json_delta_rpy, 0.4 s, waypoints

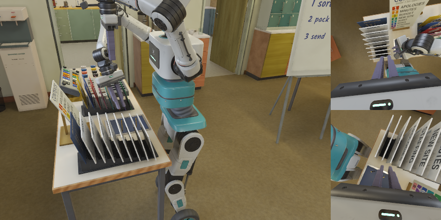R 335 79 998, -26 28 -93, 93 32 -16, 18. L 361 146 1267, 0 0 -100, 6 -100 0, 14. Base. Camera 425 1107 1540, -26 -83 -49, -96 29 3

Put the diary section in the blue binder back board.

{"right": {"position": {"x": 8.1, "y": 44.6, "z": 4.7}, "rotation": {"roll": 1.0, "pitch": 4.7, "yaw": -13.6}}, "left": {"position": {"x": -0.2, "y": 0.0, "z": 0.0}, "rotation": {"roll": 0.0, "pitch": 0.1, "yaw": 0.0}}, "base": {"forward": -0.1, "left": 0.0, "turn_left": 0.0}}
